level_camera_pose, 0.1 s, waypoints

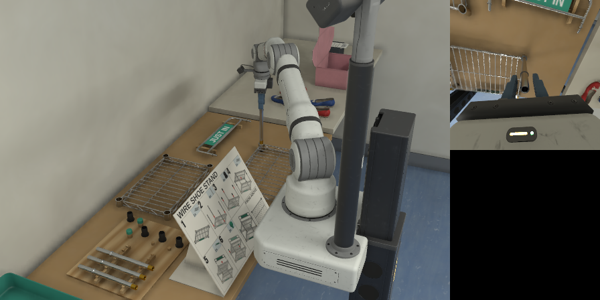R 118 971 2005, 0 100 2, 19 -2 98, 32. Base. Camera 1196, -2 51 86, 100 3 0
R529743751500600502519498598032 B500500500

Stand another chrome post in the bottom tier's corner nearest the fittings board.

R529741751500600501517499598032
